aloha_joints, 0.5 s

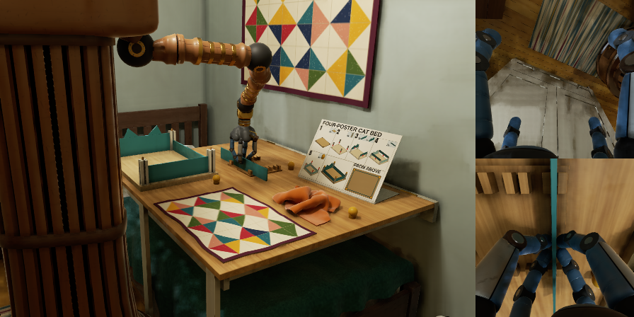R joints 87 89 -124 88 92 -52 -65, 507 -716 55, 7 3 -100, 43 90 5, 15, tips 0 -18 179, 17 0 179, 0 16 180, -18 0 179. L joints -42 47 84 94 -47 -97 43, 664 327 40, 0 0 -100, 0 -100 0, 195, tips 0 110 179, 110 0 179, 0 -110 179, -110 0 179. Torso joints 439. Base. Camera -1393 -290 645, 94 -20 -29, -20 -98 2
[-0.731, 0.823, 1.464, 1.635, -0.821, -1.691, 0.757, 1.00, 0.000, 0.110, 0.179, 0.110, 0.000, 0.179, 0.000, -0.110, 0.179, -0.110, 0.000, 0.179, 1.513, 1.554, -2.164, 1.528, 1.607, -0.905, -1.127, 0.07, 0.000, -0.018, 0.179, 0.017, 0.000, 0.179, 0.000, 0.016, 0.180, -0.018, 0.000, 0.179, 0.439, 0.000, 0.000, 0.000]

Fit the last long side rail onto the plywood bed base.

[-0.731, 0.823, 1.464, 1.635, -0.821, -1.691, 0.757, 1.00, 0.000, 0.110, 0.179, 0.110, 0.000, 0.179, 0.000, -0.110, 0.179, -0.110, 0.000, 0.179, 1.513, 1.554, -2.164, 1.528, 1.608, -0.905, -1.127, 0.00, 0.000, 0.004, 0.166, -0.016, 0.000, 0.158, 0.000, -0.017, 0.157, 0.014, 0.001, 0.158, 0.439, 0.000, 0.000, 0.000]
